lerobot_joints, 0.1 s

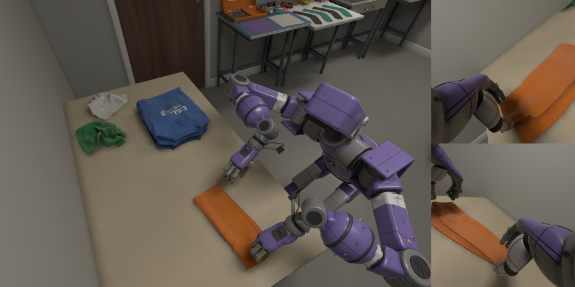R joints 148 49 -94 136 -125 78 -97, 510 -81 902, 25 4 -97, 95 17 26, 41, tips 15 19 124, 21 75 126, 4 75 125, -13 75 122. L joints 117 57 -65 120 59 -81 53, 567 179 868, 9 -2 -100, -99 11 -9, 43, tips 15 -18 124, 21 -76 125, 4 -76 125, -12 -77 122. Torso joints 225. Base. Camera 868 369 1697, -34 -59 -73, -88 48 2
{"right_j1.pos": 147.8, "right_j2.pos": 48.5, "right_j3.pos": -94.4, "right_j4.pos": 136.1, "right_j5.pos": -125.3, "right_j6.pos": 78.5, "right_j7.pos": -97.0, "right_grip.pos": 43, "right_thumb_x.pos": 14.8, "right_thumb_y.pos": 18.7, "right_thumb_z.pos": 124.2, "right_index_x.pos": 21.4, "right_index_y.pos": 74.8, "right_index_z.pos": 125.6, "right_middle_x.pos": 3.6, "right_middle_y.pos": 74.9, "right_middle_z.pos": 125.4, "right_ring_x.pos": -12.8, "right_ring_y.pos": 75.1, "right_ring_z.pos": 121.9, "left_j1.pos": 117.5, "left_j2.pos": 57.0, "left_j3.pos": -64.9, "left_j4.pos": 120.1, "left_j5.pos": 59.3, "left_j6.pos": -81.1, "left_j7.pos": 53.4, "left_grip.pos": 44, "left_thumb_x.pos": 15.2, "left_thumb_y.pos": -18.3, "left_thumb_z.pos": 124.4, "left_index_x.pos": 20.9, "left_index_y.pos": -75.5, "left_index_z.pos": 125.5, "left_middle_x.pos": 4.1, "left_middle_y.pos": -76.3, "left_middle_z.pos": 125.4, "left_ring_x.pos": -12.4, "left_ring_y.pos": -76.6, "left_ring_z.pos": 121.8, "t1.pos": 224.8, "forward.pos": 0.0, "left.pos": 0.0, "turn_left.pos": 0.0}

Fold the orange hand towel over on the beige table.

{"right_j1.pos": 147.8, "right_j2.pos": 48.5, "right_j3.pos": -94.4, "right_j4.pos": 136.1, "right_j5.pos": -125.3, "right_j6.pos": 78.4, "right_j7.pos": -97.0, "right_grip.pos": 43, "right_thumb_x.pos": 15.0, "right_thumb_y.pos": 18.9, "right_thumb_z.pos": 124.3, "right_index_x.pos": 21.3, "right_index_y.pos": 74.3, "right_index_z.pos": 125.6, "right_middle_x.pos": 3.7, "right_middle_y.pos": 74.3, "right_middle_z.pos": 125.4, "right_ring_x.pos": -12.7, "right_ring_y.pos": 75.2, "right_ring_z.pos": 121.9, "left_j1.pos": 117.1, "left_j2.pos": 54.1, "left_j3.pos": -66.5, "left_j4.pos": 119.9, "left_j5.pos": 55.0, "left_j6.pos": -86.9, "left_j7.pos": 61.4, "left_grip.pos": 44, "left_thumb_x.pos": 15.2, "left_thumb_y.pos": -17.9, "left_thumb_z.pos": 124.4, "left_index_x.pos": 20.9, "left_index_y.pos": -74.4, "left_index_z.pos": 125.5, "left_middle_x.pos": 4.1, "left_middle_y.pos": -75.5, "left_middle_z.pos": 125.4, "left_ring_x.pos": -12.4, "left_ring_y.pos": -76.5, "left_ring_z.pos": 121.7, "t1.pos": 224.8, "forward.pos": 0.1, "left.pos": 0.0, "turn_left.pos": 0.0}
